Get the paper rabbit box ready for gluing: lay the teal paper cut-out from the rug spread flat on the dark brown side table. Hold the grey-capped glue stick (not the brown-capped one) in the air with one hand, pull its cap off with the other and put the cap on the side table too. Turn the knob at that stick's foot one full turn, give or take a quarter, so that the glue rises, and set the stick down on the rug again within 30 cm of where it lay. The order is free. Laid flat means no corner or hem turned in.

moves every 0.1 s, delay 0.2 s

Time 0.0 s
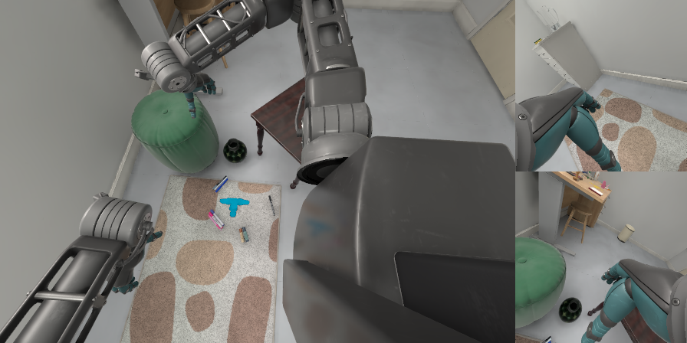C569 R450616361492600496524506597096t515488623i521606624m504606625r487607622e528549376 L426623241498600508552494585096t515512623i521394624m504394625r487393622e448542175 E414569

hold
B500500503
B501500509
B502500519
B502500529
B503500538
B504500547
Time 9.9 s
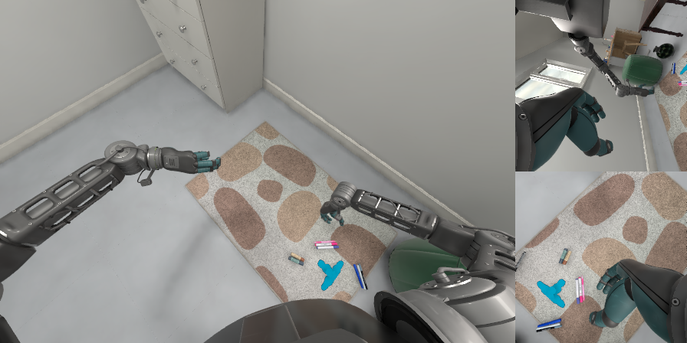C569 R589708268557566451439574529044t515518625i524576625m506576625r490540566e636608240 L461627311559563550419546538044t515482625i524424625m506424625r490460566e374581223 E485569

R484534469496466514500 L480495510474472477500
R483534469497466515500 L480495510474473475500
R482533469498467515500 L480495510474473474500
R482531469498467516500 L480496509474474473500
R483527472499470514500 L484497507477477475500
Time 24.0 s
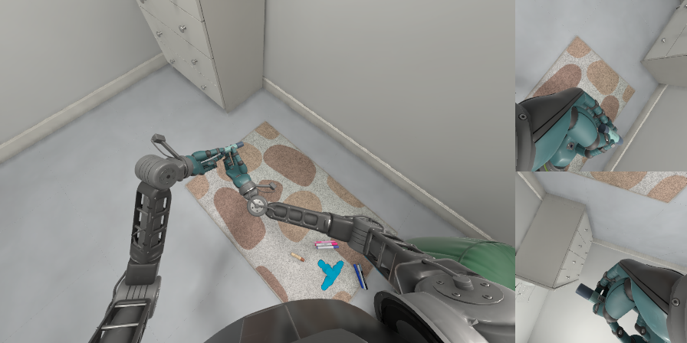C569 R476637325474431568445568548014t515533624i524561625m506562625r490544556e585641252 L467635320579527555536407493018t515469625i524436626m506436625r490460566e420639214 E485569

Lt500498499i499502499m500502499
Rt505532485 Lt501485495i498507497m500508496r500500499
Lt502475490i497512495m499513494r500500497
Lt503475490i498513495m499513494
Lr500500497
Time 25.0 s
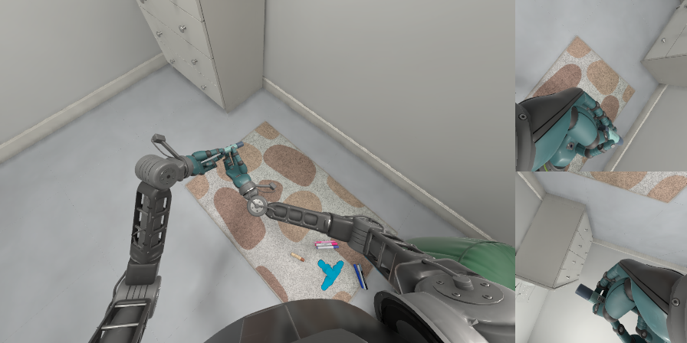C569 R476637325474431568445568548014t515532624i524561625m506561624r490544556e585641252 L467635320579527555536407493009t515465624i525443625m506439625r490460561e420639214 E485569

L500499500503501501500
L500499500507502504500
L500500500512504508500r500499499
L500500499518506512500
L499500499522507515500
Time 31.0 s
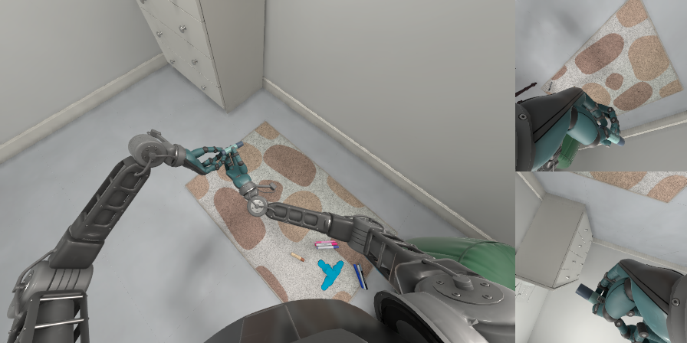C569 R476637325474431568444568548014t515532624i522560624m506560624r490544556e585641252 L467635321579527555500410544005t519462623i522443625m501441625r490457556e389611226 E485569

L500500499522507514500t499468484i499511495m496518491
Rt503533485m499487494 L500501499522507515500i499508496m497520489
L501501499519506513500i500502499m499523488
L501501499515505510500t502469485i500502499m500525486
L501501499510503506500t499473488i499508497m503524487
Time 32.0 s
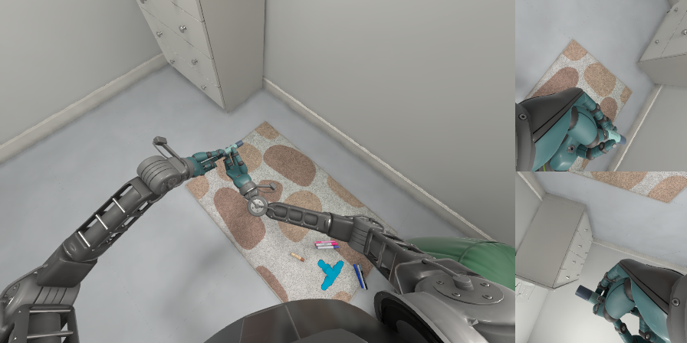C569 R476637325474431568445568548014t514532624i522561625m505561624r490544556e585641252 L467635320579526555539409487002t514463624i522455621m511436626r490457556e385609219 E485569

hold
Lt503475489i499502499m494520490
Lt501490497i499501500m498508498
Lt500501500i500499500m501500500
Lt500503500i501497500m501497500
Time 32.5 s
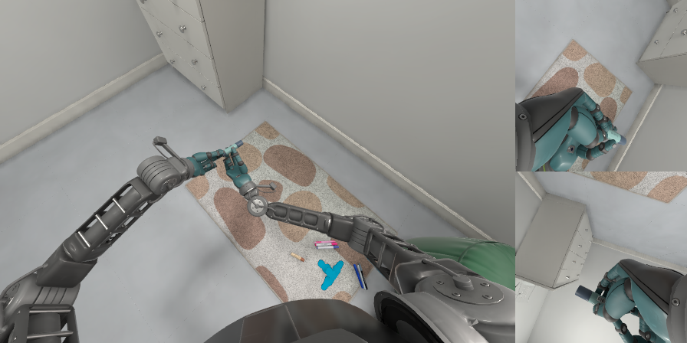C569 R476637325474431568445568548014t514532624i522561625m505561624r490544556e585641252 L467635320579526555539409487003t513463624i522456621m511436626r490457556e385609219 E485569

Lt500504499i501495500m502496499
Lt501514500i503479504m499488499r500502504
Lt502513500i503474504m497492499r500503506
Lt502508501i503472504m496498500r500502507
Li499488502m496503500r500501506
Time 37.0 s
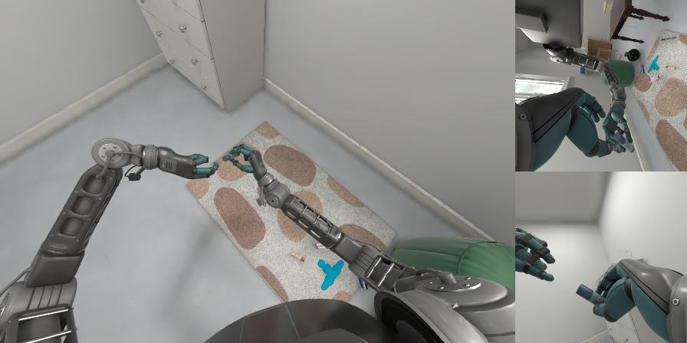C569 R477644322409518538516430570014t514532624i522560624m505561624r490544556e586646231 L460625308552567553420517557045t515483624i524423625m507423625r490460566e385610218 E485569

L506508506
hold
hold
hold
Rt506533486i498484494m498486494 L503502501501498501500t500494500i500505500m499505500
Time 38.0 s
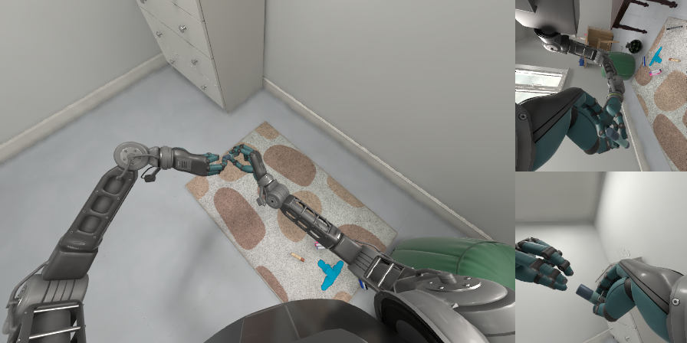C569 R477644322409517538517432571014t514532624i522561624m506561624r490544556e585646230 L466632312546567558415514550033t515477624i524429625m506429625r490460566e387613220 E485569

L508510508502497502500t501488497i499507498m500507498r500500498
L506509509t499505501i500499501m500499501r500500501
L505508508
L504507507t499508502
L502504504t500503501
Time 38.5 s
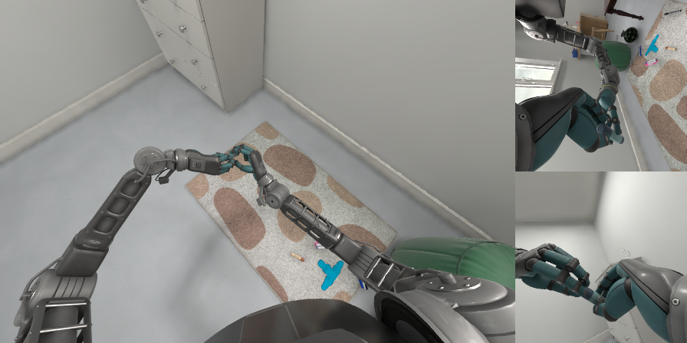C569 R477644322409517538517432571014t514532624i522561624m506561624r490544556e585646230 L471638316539567563411509545023t515471623i523433625m506433624r490460565e390615221 E485569

L501502501
hold
Lt500494500i500506500m500505500
hold
Lt500494500i500506500m500505500
Lt500495500i500506500m500505500
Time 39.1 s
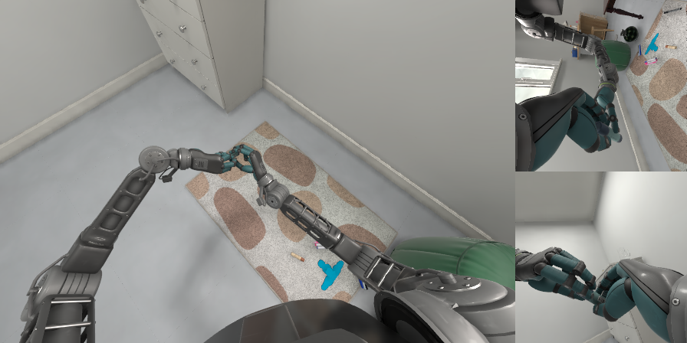C569 R477644322409517538517432571014t514532624i522561624m506561624r490544556e585646230 L472639318539567563411509546027t515475625i523433626m506432625r490460566e391616223 E485569

Lt500495500i500506500m500505500
Lt500499500i500506500m500505500
Lt501493498i500503499m500502499r500500499
Lt502482494i499507497m500506497r500500497
Lt503473489i498511494m499510494
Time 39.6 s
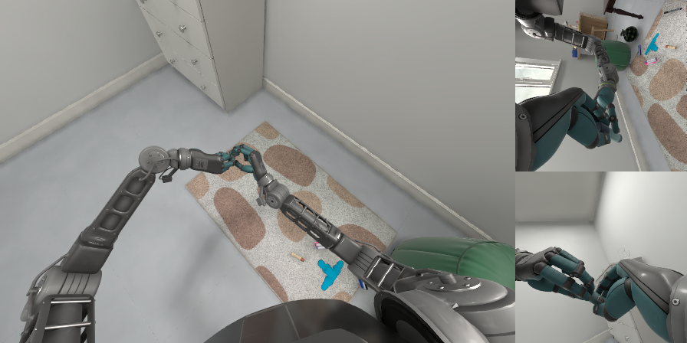C569 R477644322409517538517432571014t514532624i522561624m506561624r490544556e585646230 L472639317539567563411509546014t515470625i524441626m506440626r490460566e391616223 E485569

Lt503473489i497513494m499512494r500500497
Li497514495m499513494r500500497
R500501500 Lr500500497
Lr500500497
Lr500499497
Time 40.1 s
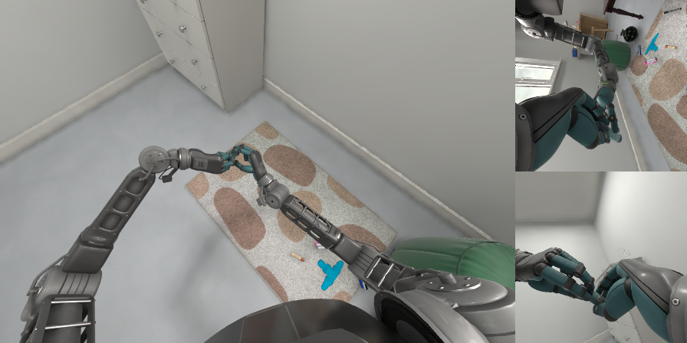C569 R477643322409517538517432571014t514532624i522561624m506561624r490544556e585646230 L471640318539567563411509545011t515466624i524441625m505439625r490460561e391616223 E485569

hold
hold
L499498499r500499498
L498496497
L497494495
L496492493t502474489r500499499
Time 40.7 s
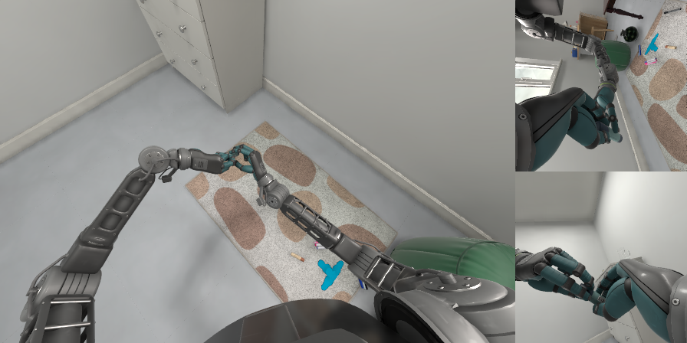C569 R476644322409517538517432571014t515532624i522561624m506561624r490544556e585646230 L471639317539567563411509546011t515466624i524442626m505440625r490458557e391616223 E485569

L494490490
L493488488
L493490490
L495492492
L497495495
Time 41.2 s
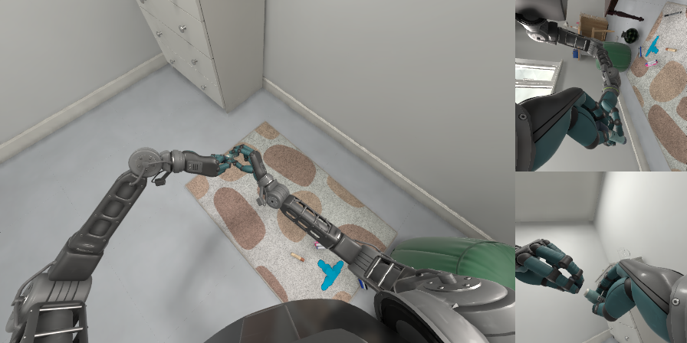C569 R477644322409517538517432571014t515532624i522561624m506561624r490544556e585646230 L469635313539567563411509545010t514466624i524442625m505439625r490457556e388614219 E485569

hold
hold
hold
R503506496500499498500t502526490i499487495m500490496 Lt502480493i498511496m501511495
R507514491499498495500t501520493i500489496m500493497 Lt502483495i498509497m501509496
R514525483498497491500t501516495i500491497m500494498 Lt501486495i498508497m501508496
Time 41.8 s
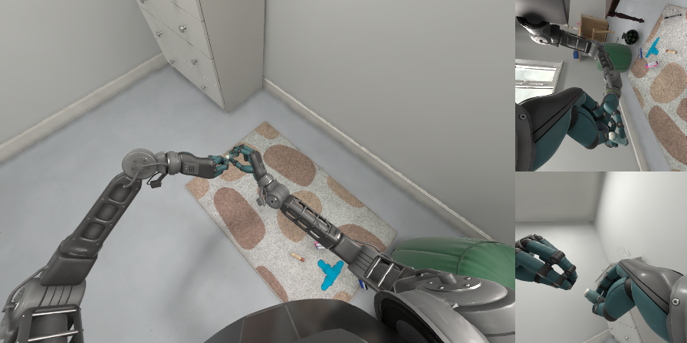C569 R477644322409517538517432571014t515532624i522561624m506561624r490544556e585646230 L468633312539567563411509545010t514466624i524442625m505439625r490457556e386613218 E485569

R519534477497496488500t501514496i500494498m499495499 L501501500500500499500t501487496i498507498m500507497
R522541474497495486500t501512496i499495498m499496498 L501501499501499497500t502488496i498506497m500506497
R522542474497495485500t501511497i499496499m499496499 L499502499502498494500t502489497i499505498
R521542474497495485500t501509498m500497499 L497504500504496489500m500505498
R520542473497495486500i500496499 L496506500506494484500t502490497
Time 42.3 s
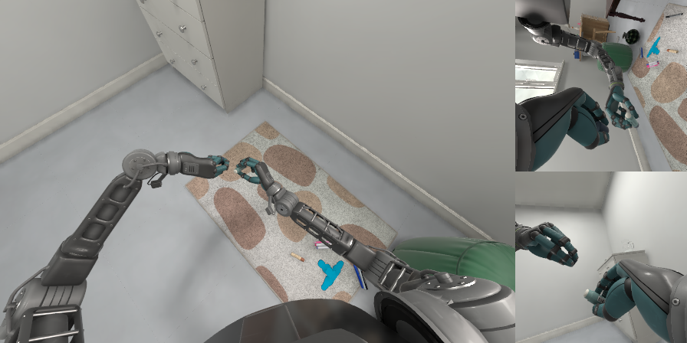C569 R483656314411531533504433574015t515531624i524561625m506562625r490544556e596643226 L468633312540566564411510545012t514467624i524442626m507439625r490457556e387613217 E485569

R521543473497494486500t501508498 L496509499508490478500
R522543473497494485500i500497499 L496511499510487473500e526537458
R523542474497495485500t501508498 L496512499509483471500e539543455
R522543473497495485500t501507498 L496512499507480471500t501491498
R521543473497495485500m500497499 L495512500503477472500i499505499
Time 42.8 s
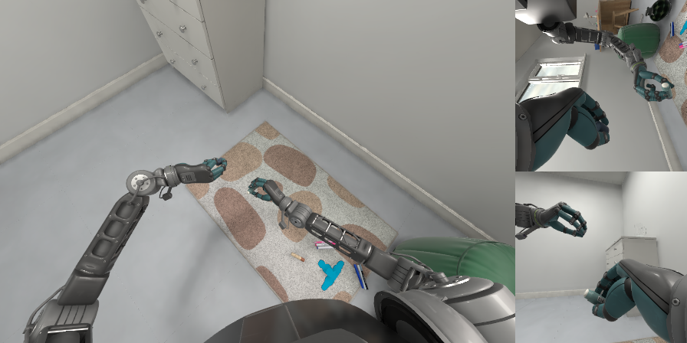C569 R496682299421558521477440576016t515531625i524562625m506562625r490544556e609637222 L466636312548543577413534535012t515468624i524442625m507439625r490457556e392624202 E485569

R521543474497495485500 L495512500499474473500t502491498
R520542474496495486500 L496511500495473476500
R521543474497495485500 L497510500491473478500
R521543474497495485500 L497508501486473480500
R520543474497495485500 L497508502481474483500
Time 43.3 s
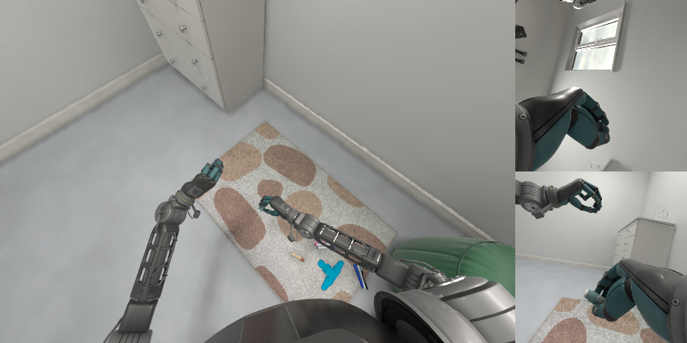C569 R508706284438578511455454577016t515531624i524562625m506562625r490544556e614634219 L463642312525521594431573502012t515468625i524442626m507439625r490457556e421642180 E485569

R519543474497495485500 L497507503477477485500
R518543475497495485500 L495505504474480487500
R518542475497495486500 L494505504471483490500e457495520
R518542476497495486500 L493507504468487492500e454494534
R519542476497495486500 L494509505465492493500e458493545
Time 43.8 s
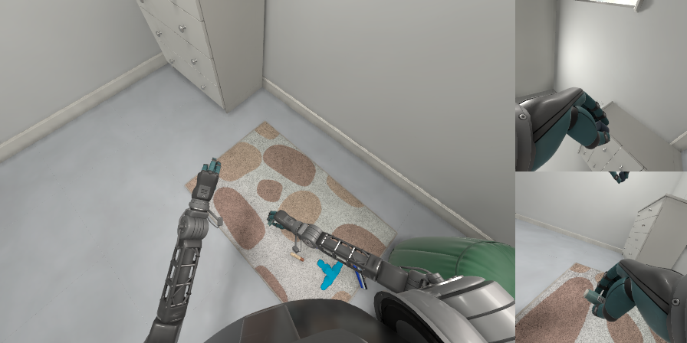C569 R520729269461592502438472573016t515531624i524562625m506562625r490544556e612634215 L460647312494552585466579449012t515468625i524442626m507439625r490457556e433644172 E485569

R521543475496495485500 L496509505464497494500e466491553
R521543474497495485500 L496509504464501496500e474489554
R520544474497495485500 L495508504466504496500
R519545473497495485500 L494507503471506496500
R519544475497495486500 L495505503477506497500
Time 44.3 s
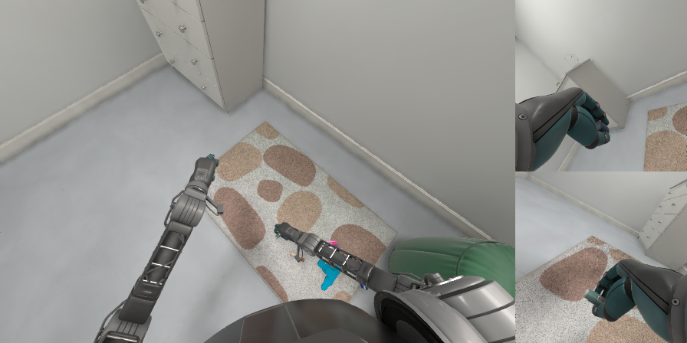C569 R530750257484599494428492569016t515531624i524562625m506562625r490544556e605638211 L458652313492589545482543411012t515468625i524442626m507439625r490457556e414640195 E485569

R514542480498497489500 L497504502484505498500
R509540489499498493500 L499502501490503498500
R504532495499499497500 L500501500495501499500
R502524500
R501517500
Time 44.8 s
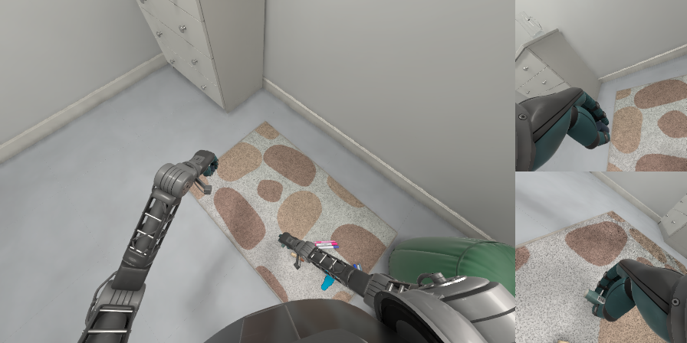C569 R540775244508599490423512563016t515531624i524562625m506562625r490544556e589644213 L455656313499600503475503403012t515468625i524442626m507439625r490457556e410635212 E485569

R501512500 L501501500
hold
R501502500t501506498m500498499
Rt500503499i500499500m500500501
Rt499500500i500502500m500502501
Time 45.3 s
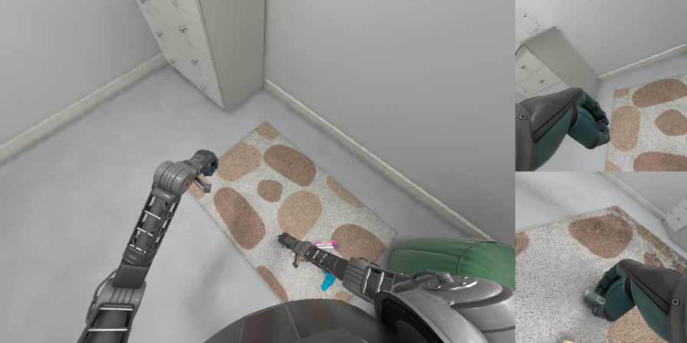C569 R540784244508599490423513562016t515530625i524561624m506561625r490544556e579647222 L455656313499600502475502403012t515468625i524442626m507439625r490457556e410635212 E485569

Rt500498500i500504500m500505501
Rt500496500i500506501m500507501
Rt500494500i500510501m500511501r500498504
Rt500496500i500511502m500511502r500499505
Ri500512502m500511502r500499505
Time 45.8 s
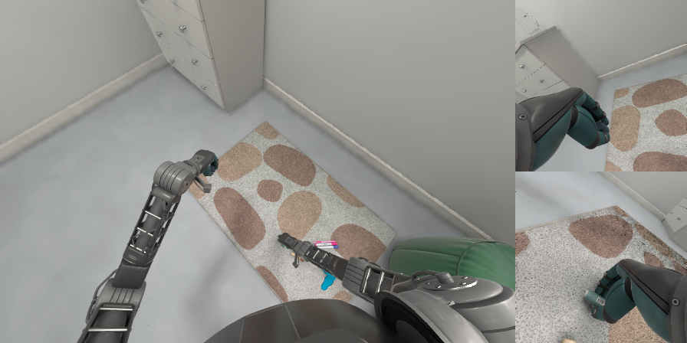C569 R540784244508599490423513562021t515527625i524563624m506562624r490544556e579647222 L455656313499600502475502403012t515468625i524442626m507439625r490457556e410635212 E485569

Ri500512502r500499505
Ri501513502m501509502r500499504
Ri501513502r500499503
Ri501513502m501508503r500499502
Ri501513502 Lt503490497i498505498
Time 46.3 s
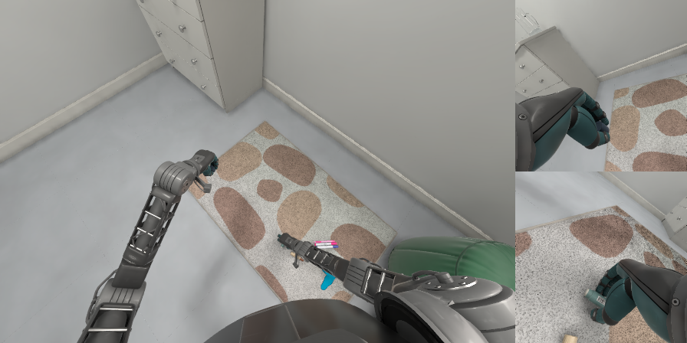C569 R541783243508599489423513562031t515523625i523568624m506570624r490541564e579647222 L456656313499600502475502403012t515468625i524442626m507439625r490457556e410635212 E485569

Ri501514502
hold
Ri502514501m500507503
Ri502515501 Lt501491498
Rm500507503
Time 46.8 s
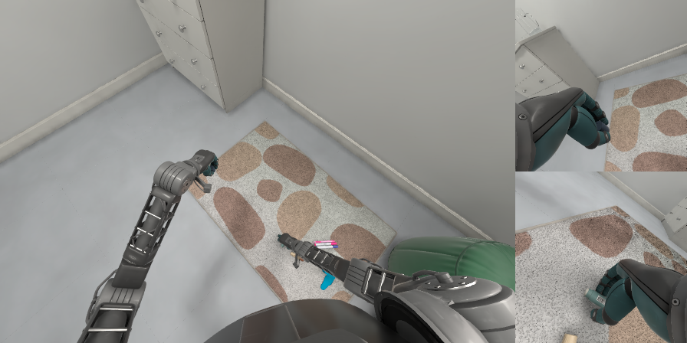C569 R541783243508599490423513562032t515523625i523569625m507571624r490540566e579647222 L456656313499600502475502403012t517468624i524441626m507439625r490457556e410635212 E485569

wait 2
Ri502512502m500507503
L497499502
Ri502511502 L496498503t500490497
hold
Rm500507503
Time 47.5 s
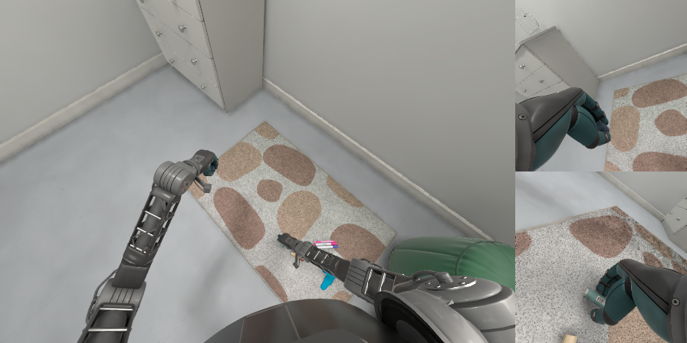C569 R541783244508599490423512562033t515523625i524572625m506570625r490540566e580647222 L456656313499600502475502403013t516468625i524441626m507440625r490457556e410635213 E485569

hold
hold
R497496502
R497488501
R498476500i500498500m500502500
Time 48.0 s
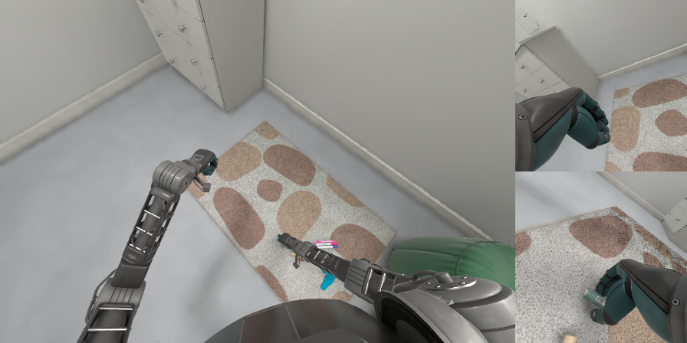C569 R541783244508599490423512562033t515523625i524572626m506570625r490540566e580647222 L455656313499600502475502403012t516468625i524442626m507439625r490457556e410635213 E485569

R504468497499500499500t500496500i499494499m500499498
R517469491497501496500i499494499m500498498
R527476486495501494500i499496499m500499498
R534485482493501491500
R539493479491501489500e516488481
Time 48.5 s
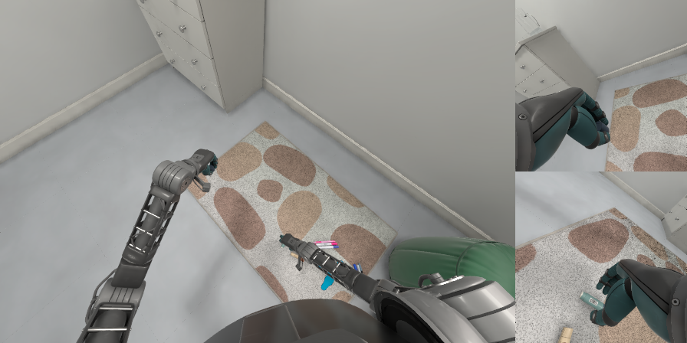C569 R545770241512598486424518563041t515520625i524576626m506575626r490540566e594642208 L455655313499600502475502403012t516468625i524442626m507439625r490457556e410635213 E485569

R543496476491501489500e513489484
R545497475491501489500e513489488
R545497474490502488500e513490491
R544498475490502488500
R543497476491501488500
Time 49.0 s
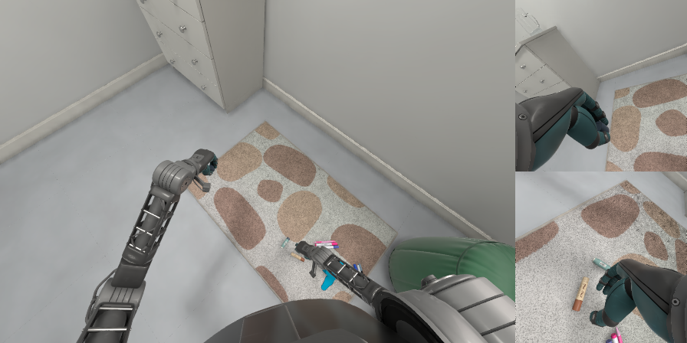C569 R567766229530591471431542559040t515519625i524574626m506575625r490540566e603635198 L455655313499600502475502403012t516468625i524442626m507439625r490457556e410635213 E485569

R543497476491501488500
R543498476491501489500
R540498477491501490500
R530498483493501492500
R519499490496501494500
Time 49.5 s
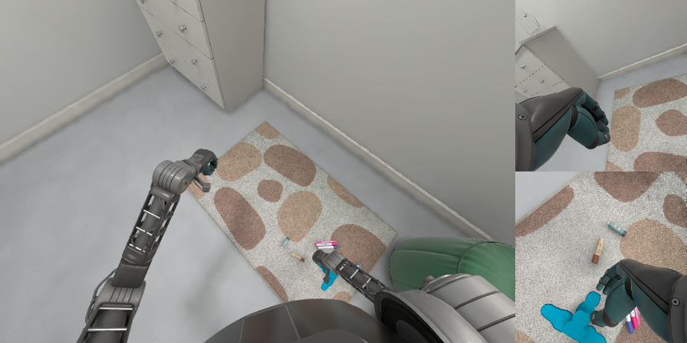C569 R591764215547577456444564552040t515519625i524574626m506575625r490540566e609630196 L455655313499600502475502403012t516468625i524442626m507439625r490457556e410635213 E485569

R508500495
hold
hold
R500500500
R501501500t501501500i500499500
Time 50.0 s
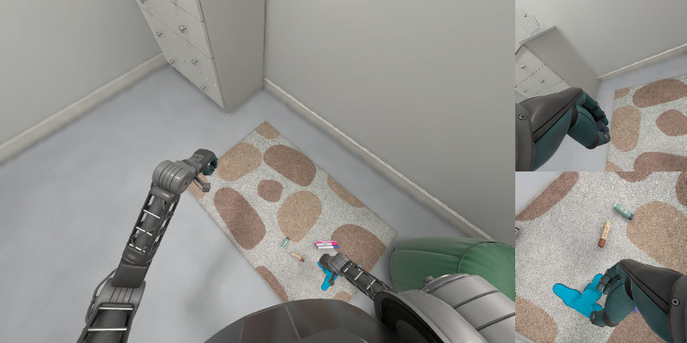C569 R598763211551571451449571549040t515519625i524574626m506575625r490540566e611629195 L455655313499600502475502403012t516468625i524442626m507439625r490457556e410635213 E485569

R501506500m500499500
R500513499t500501500
R500520498m500499500
R501525497500499500500
R502525496 Lt500491497i499505498
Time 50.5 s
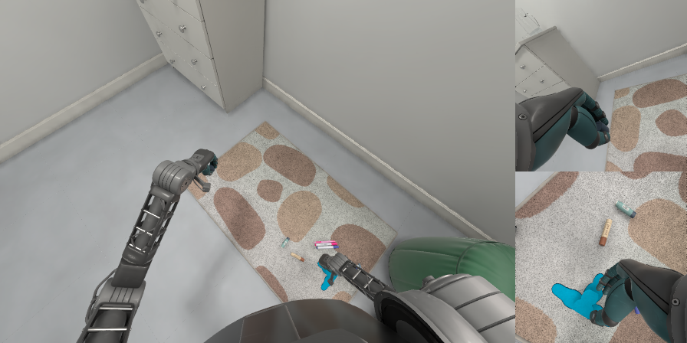C569 R599767210551571451449571549039t515520625i524573626m506574625r490540566e609631197 L455655313499600502475502403012t516468625i524442626m507439625r490457556e410635213 E485569

R504523496500499500500
R506517494
R508510493
R509505492
R508504494
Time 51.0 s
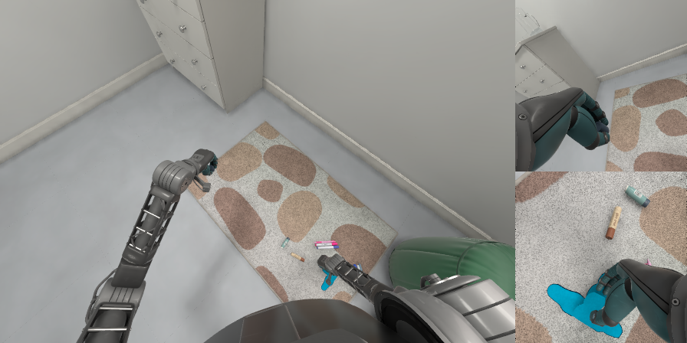C569 R600778208552571452448571548038t515520625i524573626m506574625r490540566e600638204 L455655313499600502475502403013t515468624i524442625m507439625r490457556e410635213 E485569

R504503496
hold
hold
Rt500505500i500494500m500496501
hold
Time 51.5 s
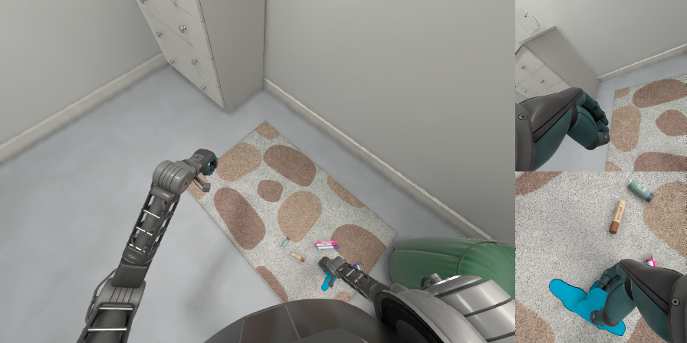C569 R603779206552571452448571548038t515520625i524573626m506572625r490540566e599639205 L455655313499600502475502403013t515468624i524442625m507439625r490457556e410635213 E485569

R501500499t500505500i500494500m500496500
Rt500505500i500494500m500494500
Rt500505500i500494500 Li499503499
Rt500505500i500494500m500495500
Rt500505500i500494500m500494500
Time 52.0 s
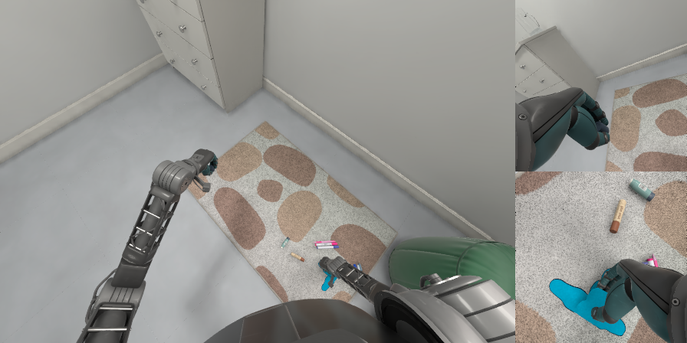C569 R603779206552571452448571548023t515527625i524564626m506565626r490540566e599639205 L455655313499600502475502403013t515468624i524442625m507439625r490457556e410635213 E485569

Rt500505500i500494500m500494500
Rt500505500i500493500m500494500
Rt500505500i500493500m500494500
Rt500505500i500493500m500494500
Rt500506499i500493498m500494499
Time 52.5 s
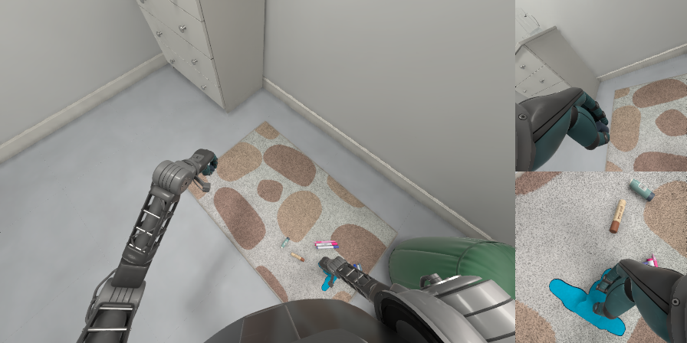C569 R603779206552571452448571548008t515534625i524556626m506557626r490540566e599639205 L455655313499600502475502403013t515468624i523442625m507439625r490457556e410635213 E485569

Rt500506499m500494499
Rt500506500m500495500
Rt500504499i499498499m500498499
Rt501509497i499497499m499496498r500500498
Rt501510497m499495497r500500497
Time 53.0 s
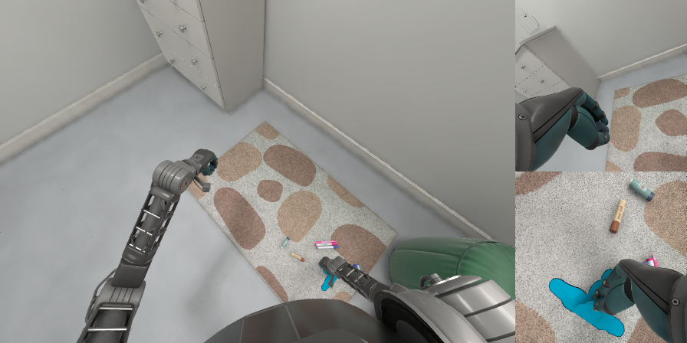C569 R603779206552571452448571548000t515538626i524547625m507550627r490540566e599639205 L455655313499600502475502403013t515468624i523442625m507439625r490457556e410635213 E485569

R500499500r500500497
R500493500r500500497
R500486500r500500497
R501476499i498497499
R499467500r500501498
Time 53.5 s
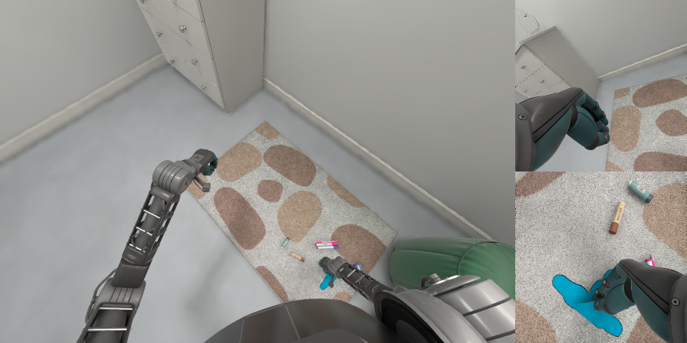C569 R603777206552571452448571548000t515538625i524547625m506549626r490540562e600638204 L455655313499600502475502403013t515468624i523442625m507439625r490457556e410635213 E485569

R495460506500500501500
R488458515500501502500r500501499
R479461526500503503500
R473465535501504503500
R469467538501504503500
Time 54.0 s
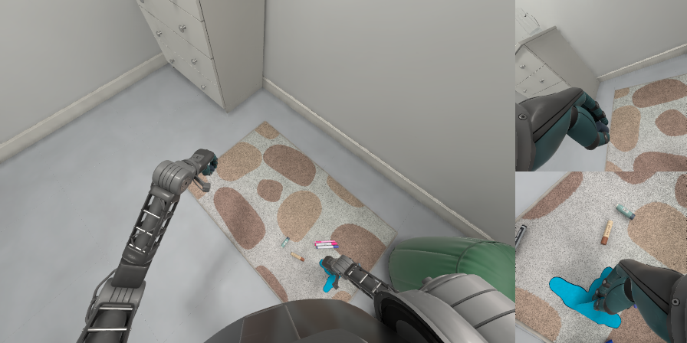C569 R600759210550572452448570549000t514538625i524547625m506549626r490541559e614627194 L455655313499600502475502403013t515468624i523442625m507439625r490457556e410635213 E485569

R469467538501504504500
R470467537501503504500 Lt502490498m499505498
R471468537501503504500
R471468537500502504500
R470468538500501504500e498506510
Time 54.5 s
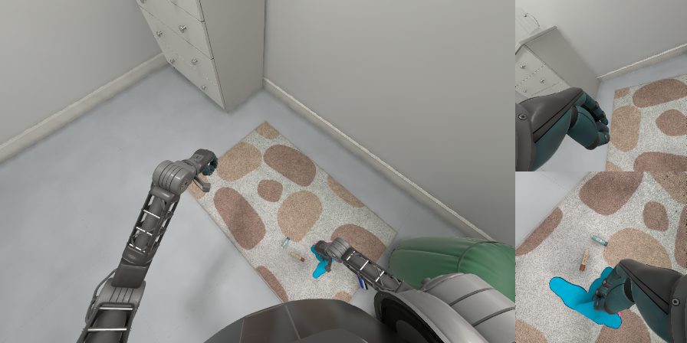C569 R584741229542576450447565554000t514538625i524547625m506549626r490541559e619623196 L455655313499600502475502403013t515468624i523441625m506439625r490457556e410635213 E485569

R470468538500501504500
R470468537500501503500
R471468536500501503500
R471468536500500503500
R471468537501499503500 L500500500
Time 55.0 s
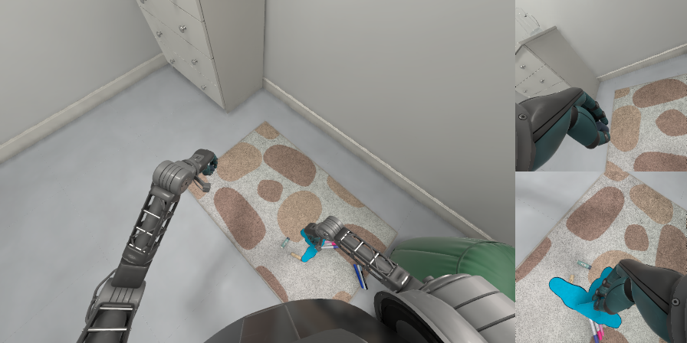C569 R568724249536579450444561556000t514538625i524547625m506549626r490541559e618626202 L455655313499600502475502403012t516468625i523441625m506439625r490457556e410635213 E485569

R470468537501499503500
R470468537500499503500 Lt500491498
R470468537500499503500
R470468537500498502500
R470468537500498502500
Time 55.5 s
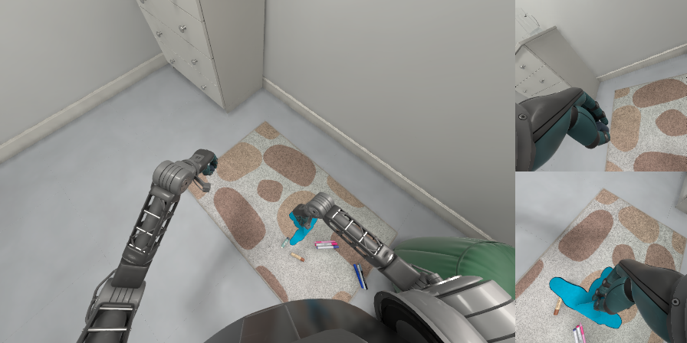C569 R554709267532581451440558556000t514538625i524547625m506549626r490541559e613634214 L455655313499600502475502403012t516468625i523441625m506439625r490457556e410635213 E485569

R470468537501497501500
R471468536501497501500
R470468536501497501500e470509537
R470468537501497500500e467506538
R470469537501497500500
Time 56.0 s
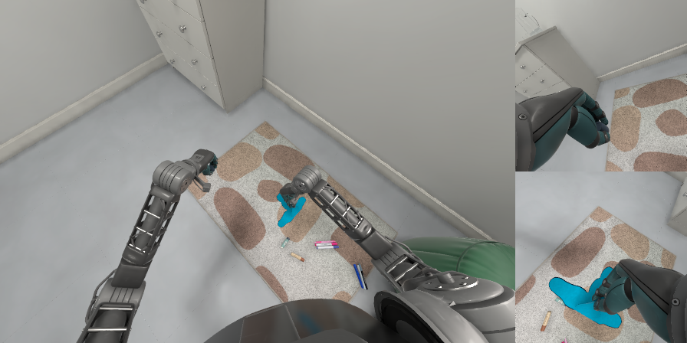C569 R538692286532582453436555554000t514538625i524547625m506549626r490541559e601640232 L455655313499600502475502403012t515468625i523441625m506439625r490457556e410635213 E485569

R470468537501496500500
R470468537501496499500
R470468537502496498500
R470468537502496498500 Lt499491497
R469468536502496498500
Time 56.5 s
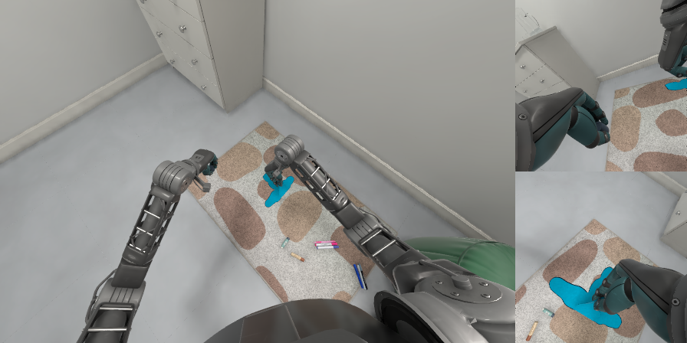C569 R521673308536583457433555550000t514538625i524547625m506549626r490541559e584641254 L455655313499600502475502403012t515468625i523441625m506439625r490457556e410635213 E485569

R469468536502497498500e474474545
R469469536503497498500e482464549
R471469537503496497500e485457549
R473471535503496497500e483454543
R479477526502498498500e486462531
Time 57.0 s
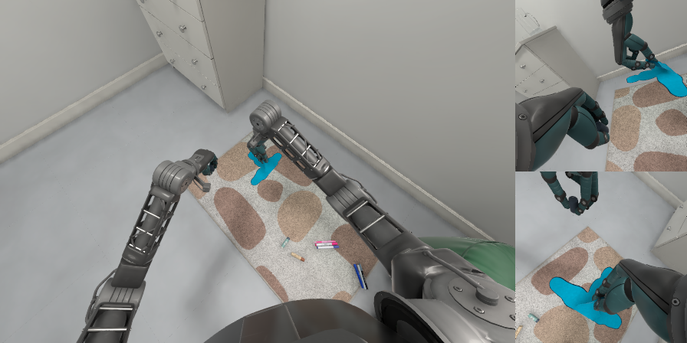C569 R504656327543583463432556548000t514538625i524547625m506549626r490541559e569628277 L455655313499600502475502403012t514468624i523441625m506439625r490457556e410635213 E485569

R485485516501499499500e491473519
R493494506e496487509
R498498501
hold
hold
